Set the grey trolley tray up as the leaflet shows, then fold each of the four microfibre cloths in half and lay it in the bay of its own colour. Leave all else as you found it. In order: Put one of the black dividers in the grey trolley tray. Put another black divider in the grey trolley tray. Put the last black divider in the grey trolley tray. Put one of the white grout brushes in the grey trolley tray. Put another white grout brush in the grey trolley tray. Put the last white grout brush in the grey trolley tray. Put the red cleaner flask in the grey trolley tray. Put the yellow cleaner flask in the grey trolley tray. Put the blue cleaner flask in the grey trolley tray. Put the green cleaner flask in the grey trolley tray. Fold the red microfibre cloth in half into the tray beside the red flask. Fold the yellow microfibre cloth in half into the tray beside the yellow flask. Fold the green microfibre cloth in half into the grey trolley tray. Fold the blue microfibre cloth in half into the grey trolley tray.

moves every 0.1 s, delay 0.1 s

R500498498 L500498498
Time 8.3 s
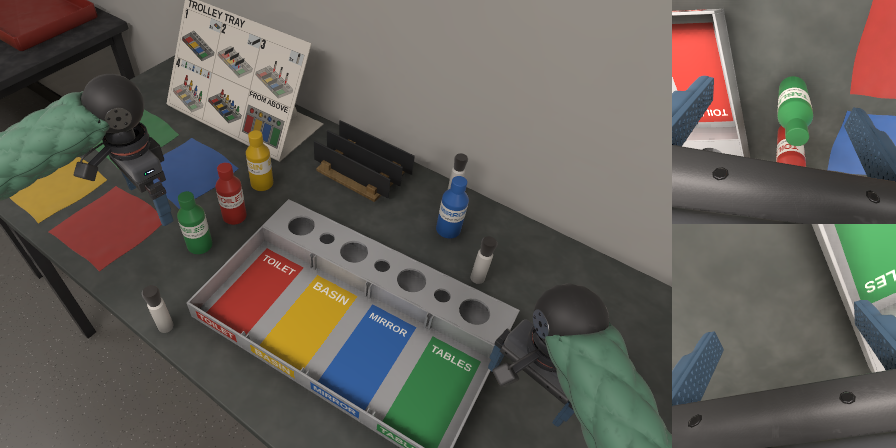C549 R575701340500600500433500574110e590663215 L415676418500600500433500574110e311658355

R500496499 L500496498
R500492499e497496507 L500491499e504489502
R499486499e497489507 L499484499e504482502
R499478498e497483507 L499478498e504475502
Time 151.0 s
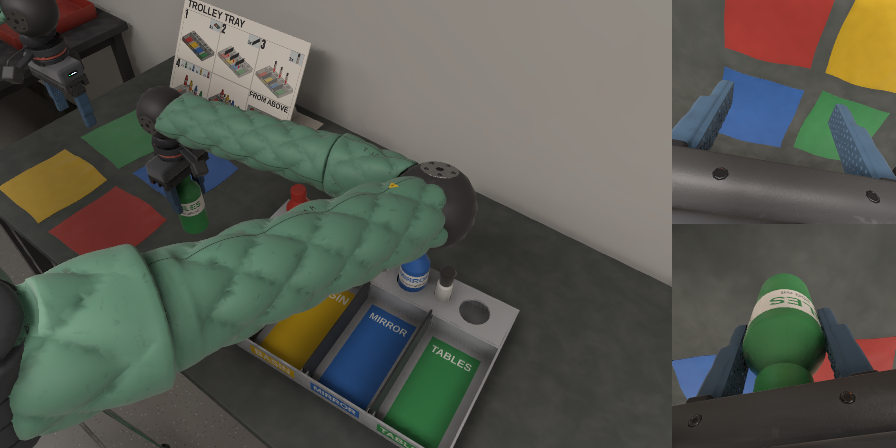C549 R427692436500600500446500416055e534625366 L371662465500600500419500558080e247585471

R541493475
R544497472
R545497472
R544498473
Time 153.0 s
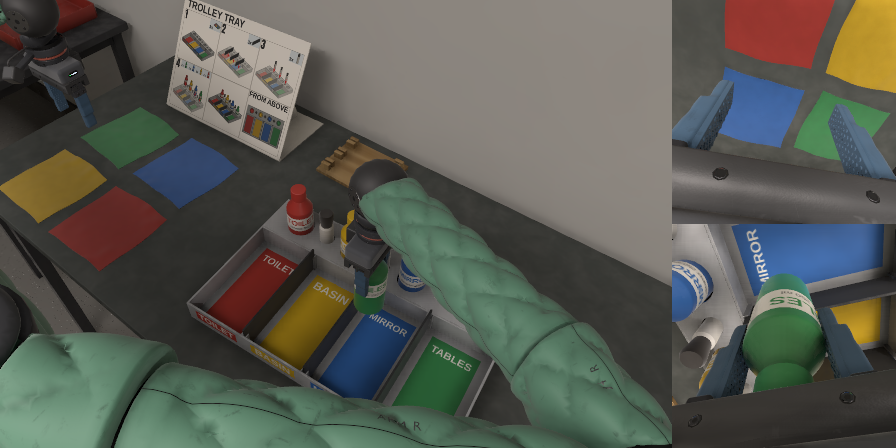C549 R520689382500600500446500416055e559606263 L371662465500600500419500558080e246586471

R544498475e493494470
R541498481e495494477
R538498488
R534499496
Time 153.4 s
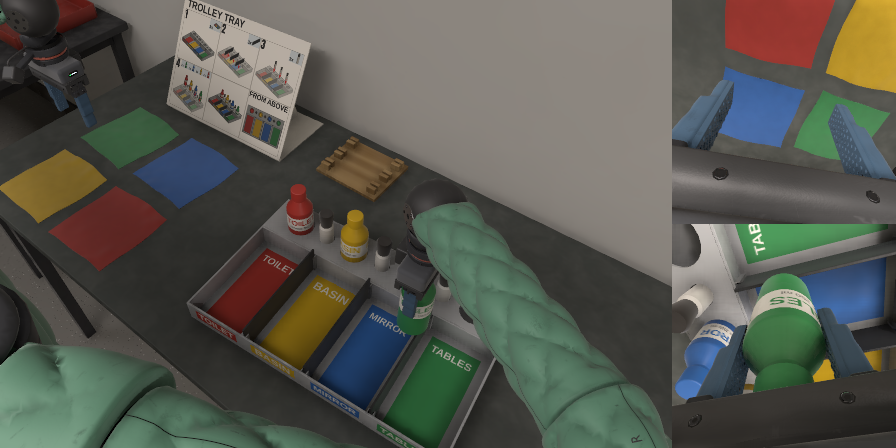C549 R538689373500600500446500416055e556603251 L371662465500600500419500558080e246586471

R533499503
R531500509
R529500514
R527500518
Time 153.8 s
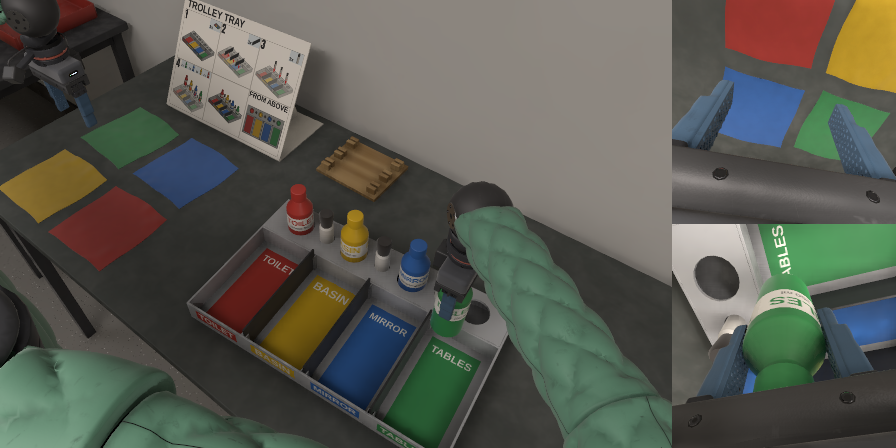C549 R552689376500600500446499416055e556604254 L371662465500600500419500558080e246586471

R525500521
R523500521e506502526
R522501519e506500527
R516504513
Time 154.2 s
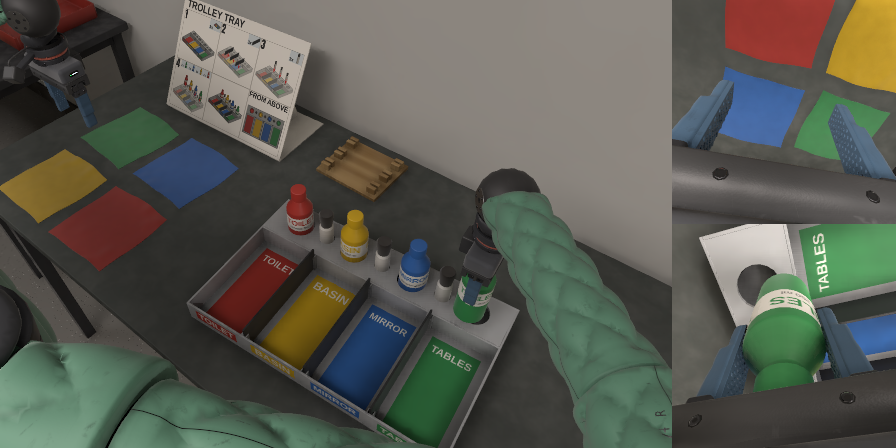C549 R563690384500600499446499416055e559604263 L371662465500600500419500559080e246585471

R508507507
R503509502
R500511499
R499509499
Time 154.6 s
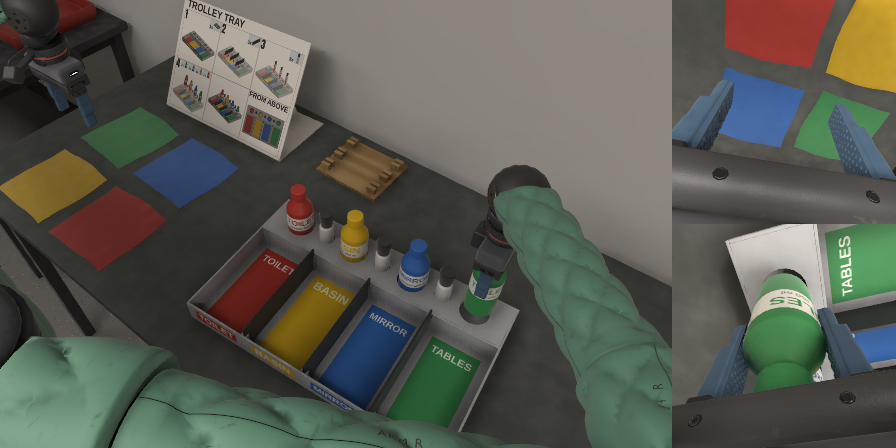C549 R567695387500600500446500416055e559606265 L371662465500600500419500558080e246586471

R499506499
hold
hold
hold
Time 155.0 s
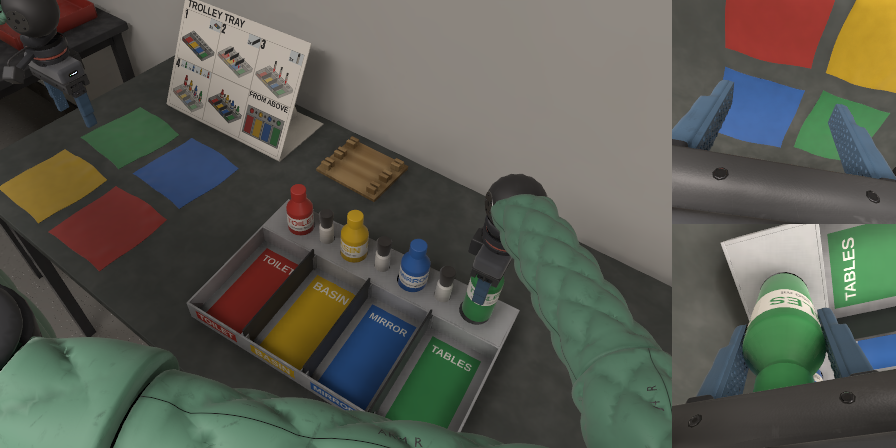C549 R567698387500600500446500416055e559606266 L371662465500600500419500558080e246586471

R499498499
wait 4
R498499500
hold
R498500500
R499501500
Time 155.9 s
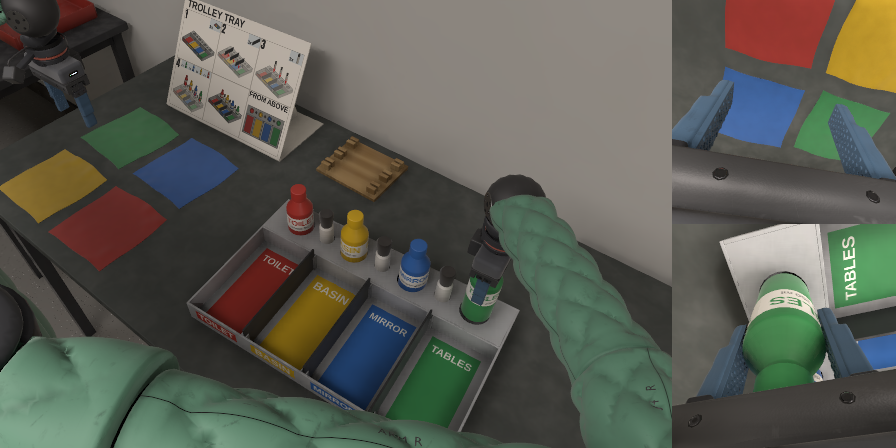C549 R566698387500600500446500416055e559607266 L371662465500600500419500558080e246586471

R499503500
R499503499
R499503499
R500502499
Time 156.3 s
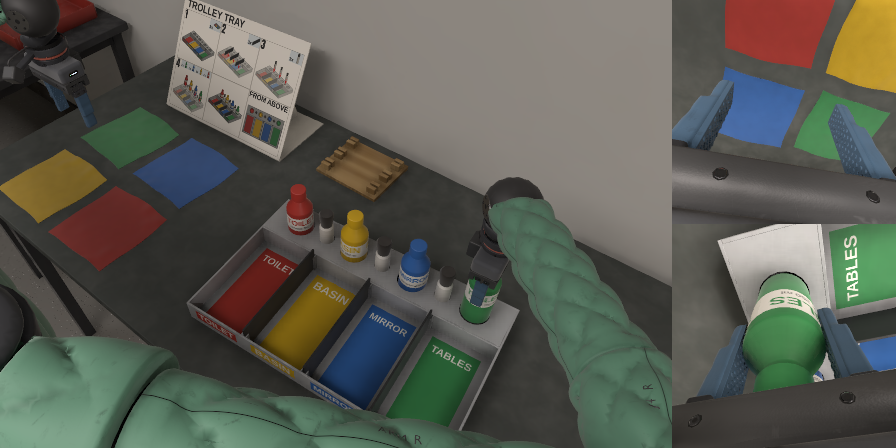C549 R566700388500600500446500416055e559608267 L371662465500600500419500558080e246586471

R500501499
R499500499
R499499499
hold
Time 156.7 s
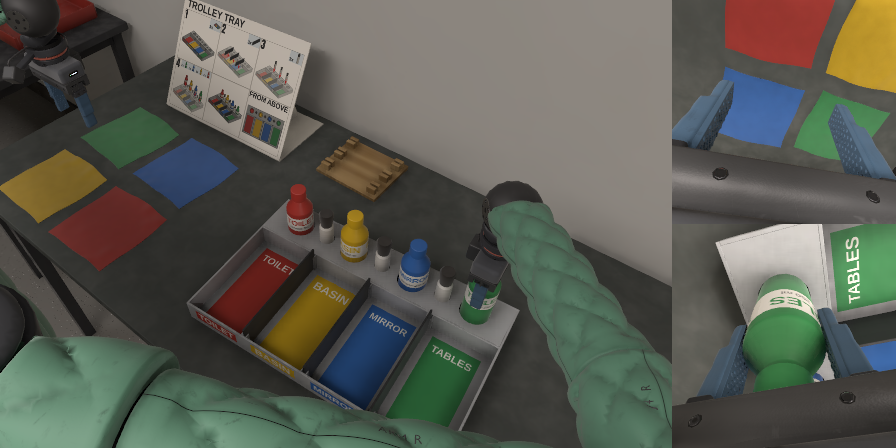C549 R566702387500600500446500416055e559608267 L371662465500600500419500558080e246586471

hold
hold
hold
R499497500
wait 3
R500500499
R500504499
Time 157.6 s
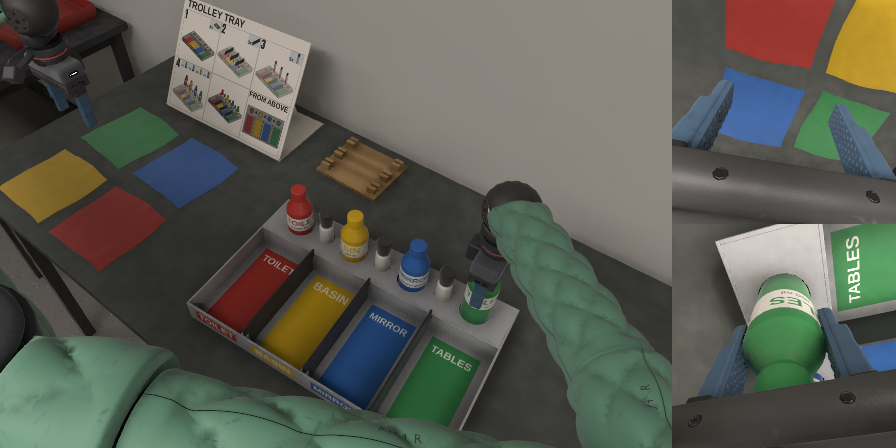C549 R566702388500600500446500416055e559608267 L371662465500600500419500558080e246586471

R499507499
R499509499
R499510499
R499510500
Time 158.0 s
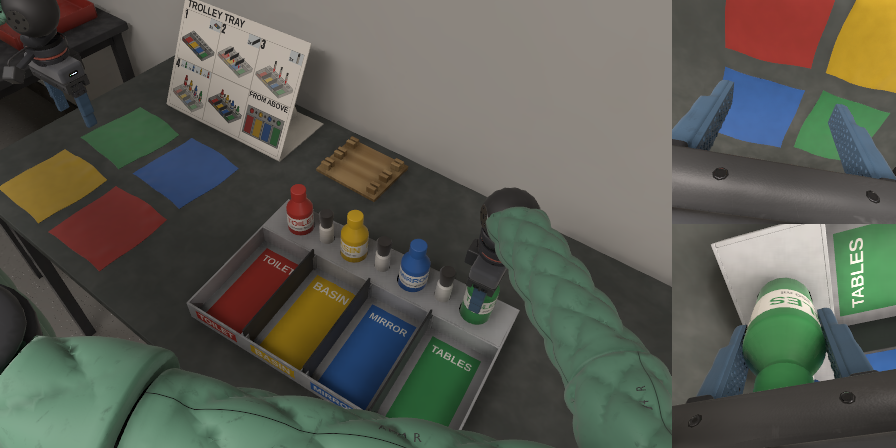C549 R566706387500600500446500416055e559610268 L371662465500600500419500558080e246586471

R499508500
R499506499
R499504499
R499503499
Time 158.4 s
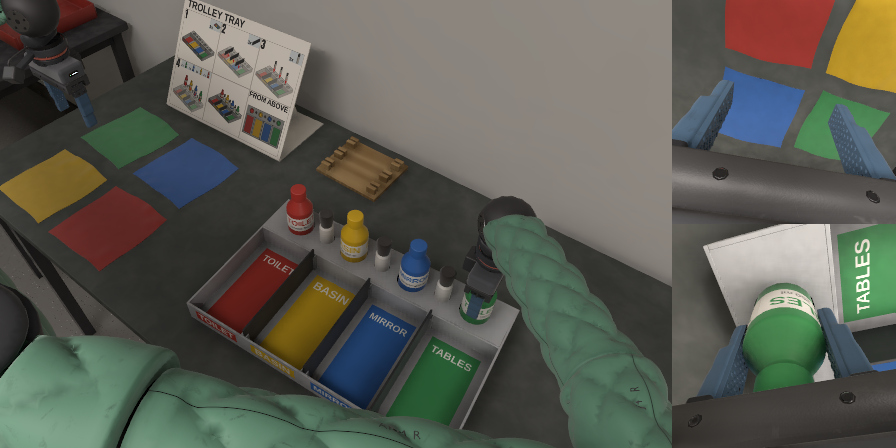C549 R566710387500600500446500416055e559611269 L371662465500600500419500558080e246586471

R499501500
R500500499
R500501499
hold
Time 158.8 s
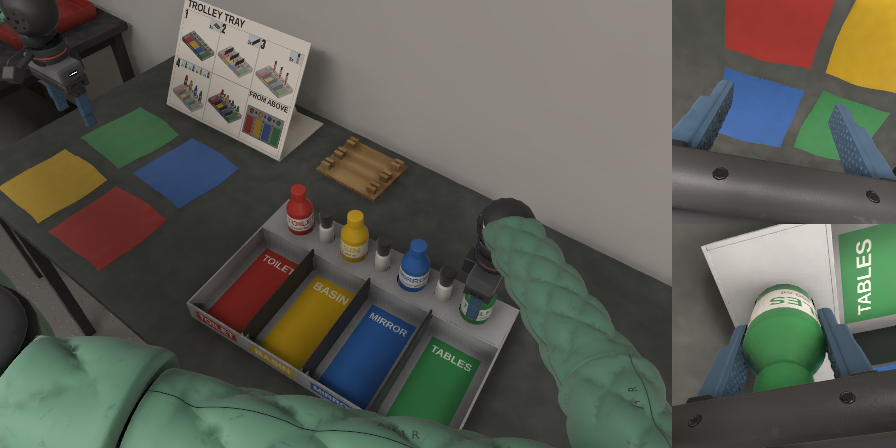C549 R566711388500600500446500416055e559612269 L371662465500600500419500558080e246586471

hold
R500502499500500500525
hold
hold
hold
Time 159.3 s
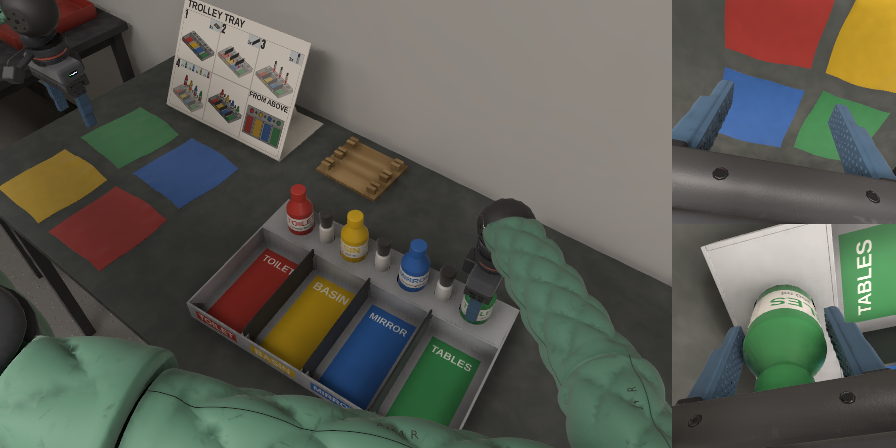C549 R566711388500600500446500416080e559612269 L371662465500600500419500558080e246586471

R499500499
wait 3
R499491499e501497505 L503502499500500500465
R499481499e501493501 L508505500
R500469499e501489498 L512509501
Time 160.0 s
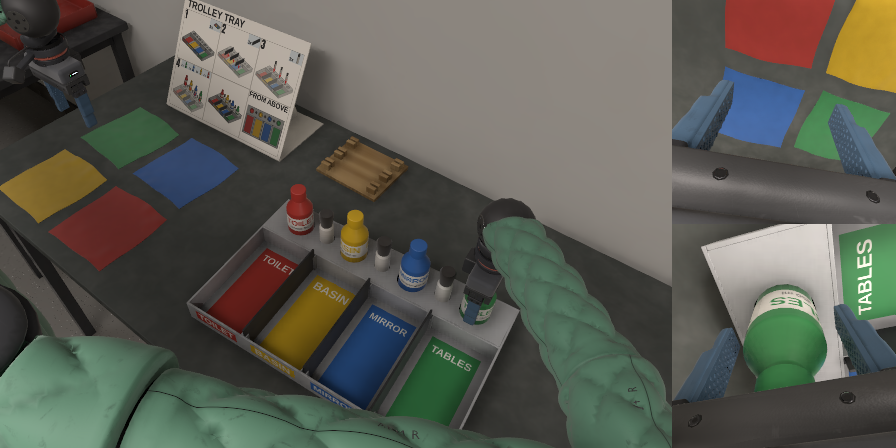C549 R566709388500600500446500416080e559610268 L372663465500600500419500559080e249585473

R499463499e501489498 L515511500
R499459499e501489497 L516512500e529490519
R499458499e501489499 L516512501
R497460498500500500500e501488500 L516512501
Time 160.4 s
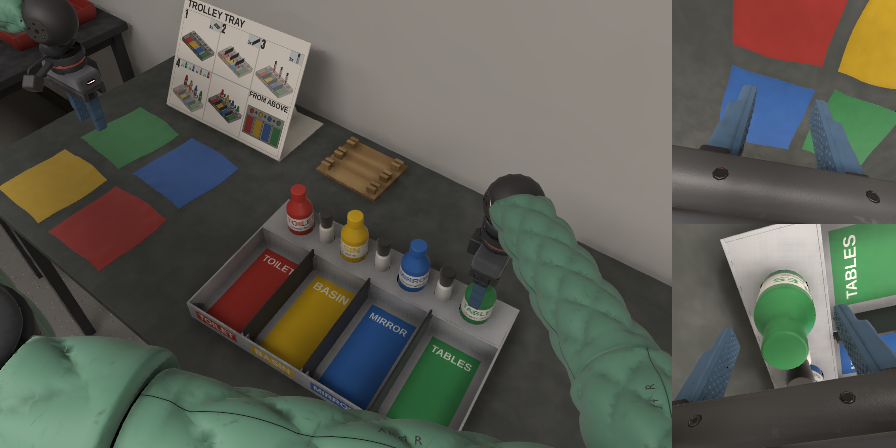C549 R566694387500600500446500416080e559605265 L379668466500600500419500558045e258582479

R492462497500501500500 L516513501
R479471491500505500500 L517512501
R466480485501510501500 L517512501
R458489481501513501500 L516512501
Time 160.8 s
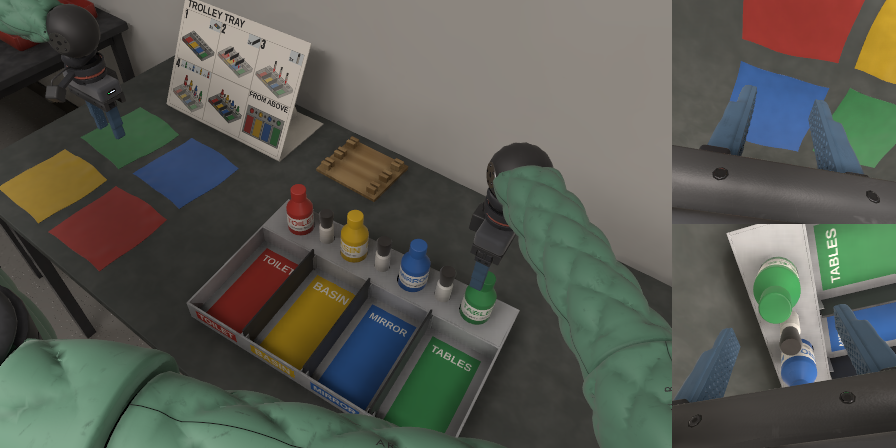C549 R560680385500600500442500419080e558601259 L386674466500600500419500558045e268581484

R453494479501515501500 L516513500
R451497479501515501500 L517513501
R452497480501514502500e497498489 L517512501e531499513
R450498481501514502500 L517513502500501500500e529497513
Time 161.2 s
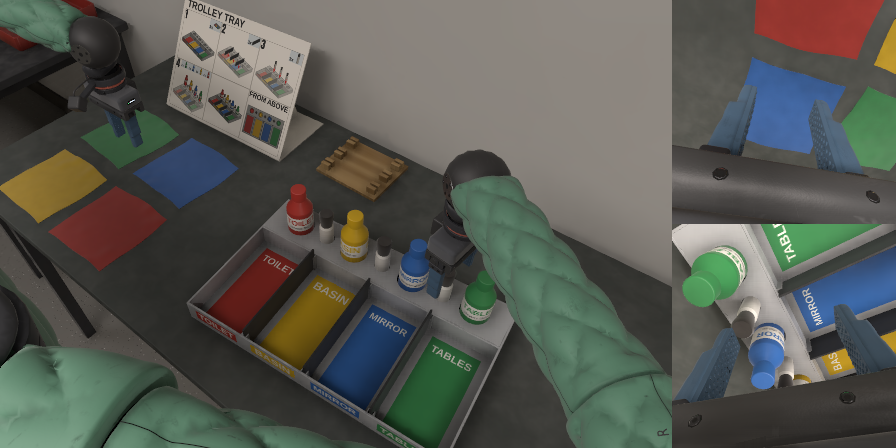C549 R541678377499600502426501432080e556601251 L393680467500600500419500558045e278581489

R451497483501514501500 L516512502
R449498486501513501500 L516513501
R448499491501513502500 L516513501
R452501498501514502500 L516512501
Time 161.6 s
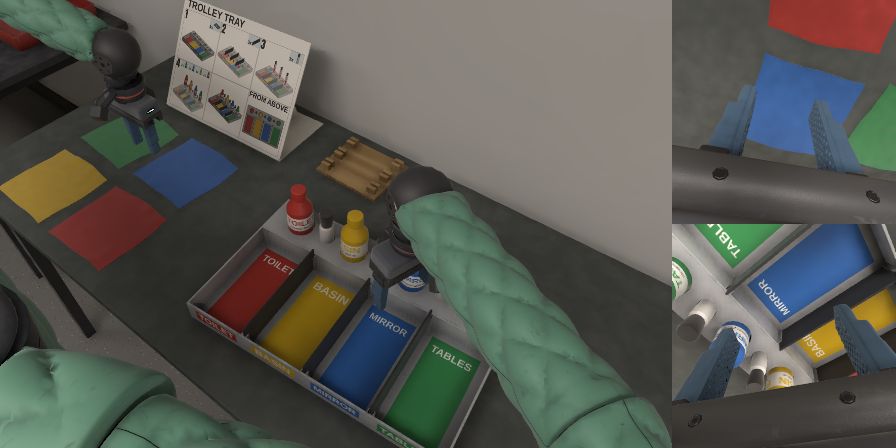C549 R521678370499600504414501448080e555601248 L401685468499600500419500559045e288582493

R453502503501516501500 L516513501
R455503509502516500500 L515512502
R455503514502517500500 L513511501
R453504518502517500500e510512549 L510508499
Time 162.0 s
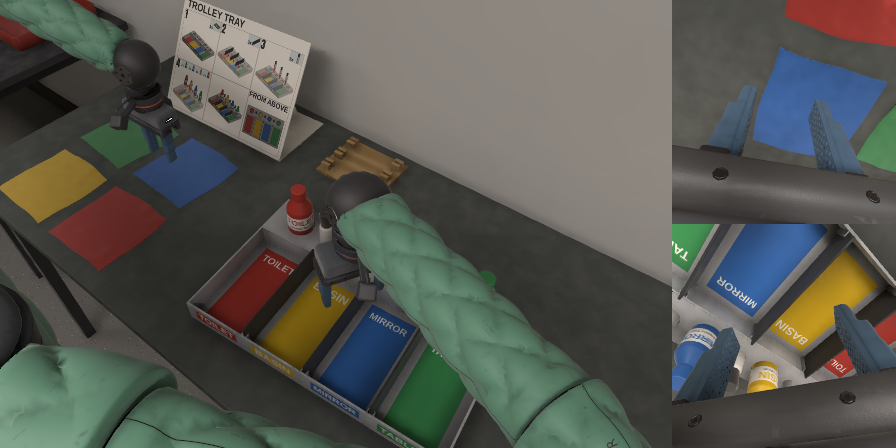C549 R502679373499600507405501469080e558605259 L408691469499600500419500559045e297584496

R452505520502517500500e509514555 L508506498
R453505521502517500500e507517557 L506506498
R453505521502517500500e504520560 L505506498
R453505520502516500500e500521562 L505506498
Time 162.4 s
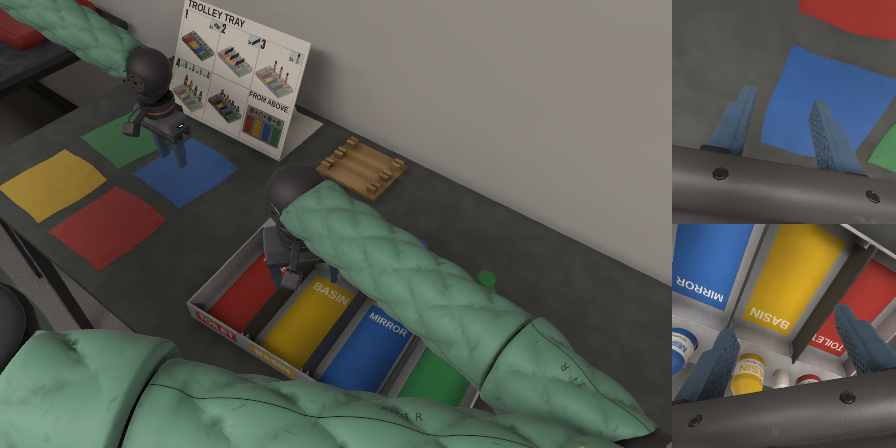C549 R483682381502600509400502494080e560612283 L411695468500600500419500559045e302585497

R453506521502516500500e496524564 L505506497
R454506521502516500500e493524563 L504506496
R454505520503517500500e489525562 L504506495
R454505520503517500500e485526562 L504506495
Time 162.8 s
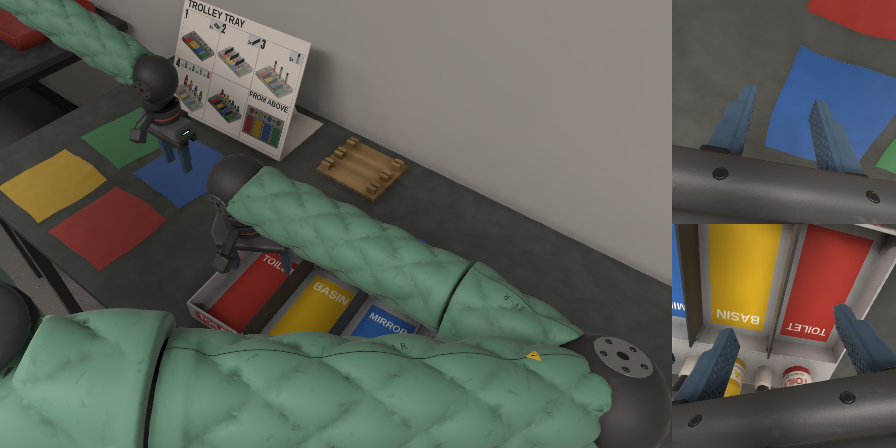C549 R463684391504599512402502518080e558622310 L414698467500600500419500559045e305587498

R454506520502516500500e482527561 L504506494
R454506520502517500500e477527561 L504506494
R455505520502517500500 L504506495
R459505518503517500500 L504506495
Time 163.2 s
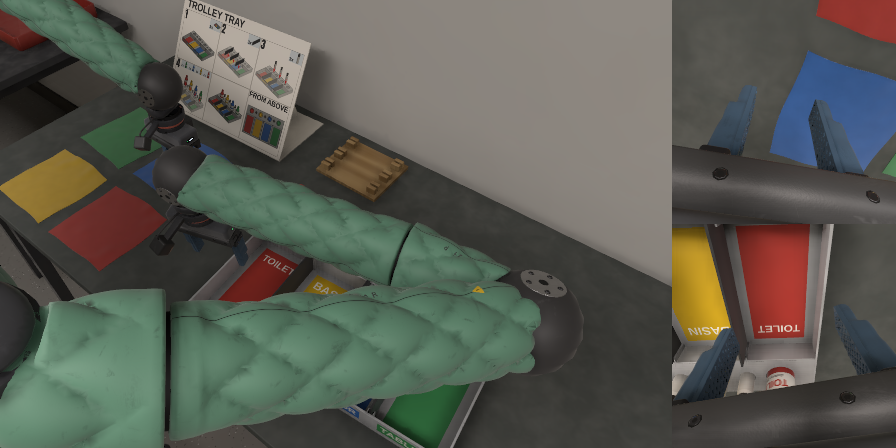C549 R444687400508599513409502542080e548633336 L415701465500600499419500559045e308589499

R462506518503517500500 L504506494
R462508519502511500500e471522542 L503505494e512503502
R459511522501505500500e469518544 L503503495
R459512524e467516542 L502501497
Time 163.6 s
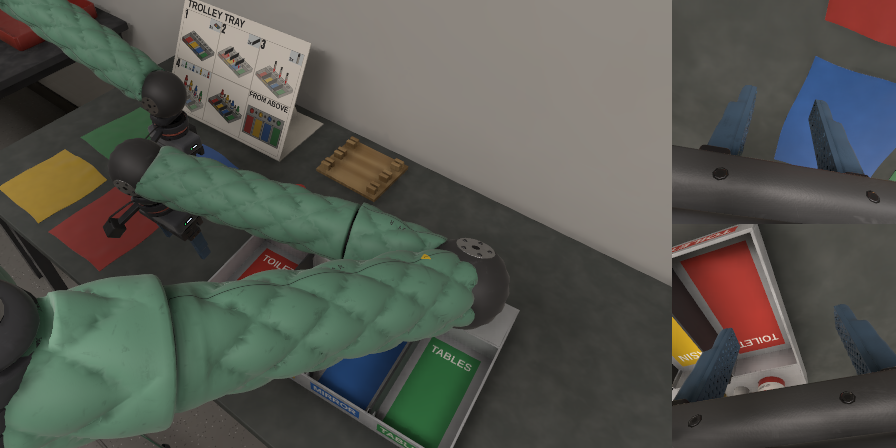C549 R427691408511598514419501559080e534643356 L417704464500600500419500559045e312589499

R459513525e466517539
R459514526e466515536
R461515526e466514532
R460515527e464514531
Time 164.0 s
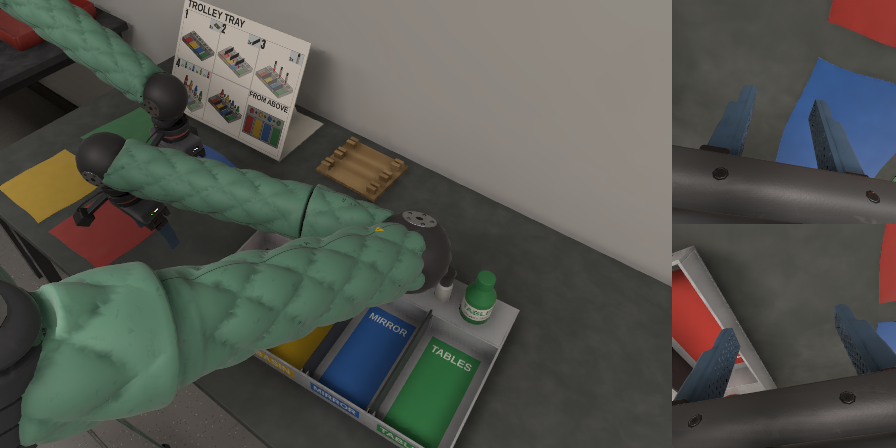C549 R410697420511598514420501559080e519650372 L417704464500600500419500559045e312590499

R463515525e466512527
R469512521e471510522
R477508515e479507515
R487504508e488504508
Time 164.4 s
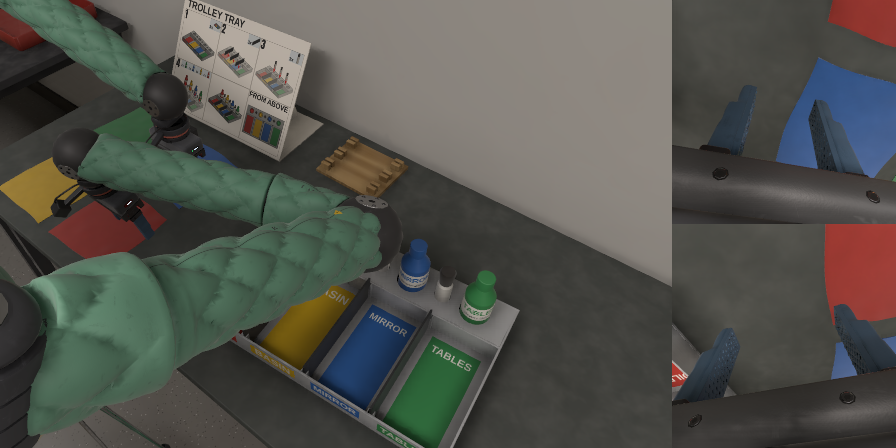C549 R395703430511598513420501559080e506654382 L417705464500600500419500559045e312590499

R496500502
hold
hold
hold
